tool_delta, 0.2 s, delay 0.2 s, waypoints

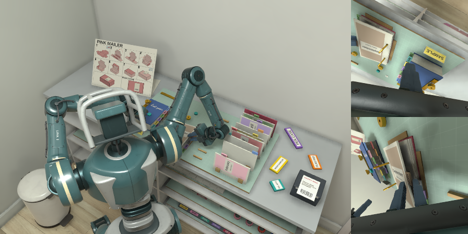R 91 1175 1078, -65 64 41, 54 77 -35, 16. L -159 1087 1109, 32 91 27, -90 20 38, 0. Base. Camera 1233, 0 69 72, 100 -1 0

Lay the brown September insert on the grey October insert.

R503500486495497495498 L500500500 B500500500
